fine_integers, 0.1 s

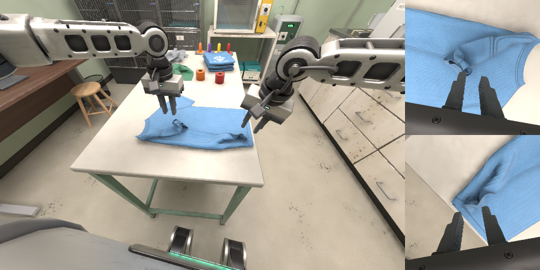R 440 -73 936, 13 14 -98, 26 95 17, 30. L 464 204 936, 0 0 -100, 0 100 0, 22. Base. Head 11 49. Camera 117 15 1235, 65 13 -75, 20 -98 0
43972,-7252,93643,4137,29901,2341,3003,46444,20430,93602,52,-31382,10,2164,0,0,0,1996,8493

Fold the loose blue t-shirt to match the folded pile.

43641,-7326,93635,5903,29242,2876,3003,46471,20334,93501,-492,-31378,9,2164,8,-1,0,1999,8491
